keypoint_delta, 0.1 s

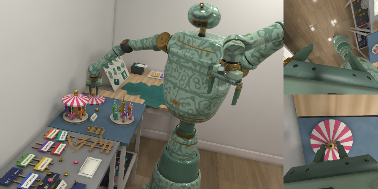R -265 890 1859, 0 99 17, 100 0 0, 37. L 377 446 1021, 0 100 0, -65 0 76, 110. Base. Camera 948, 4 42 91, 99 -11 0

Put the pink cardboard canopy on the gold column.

R500500500506501500494501500 L500500500 B500500500
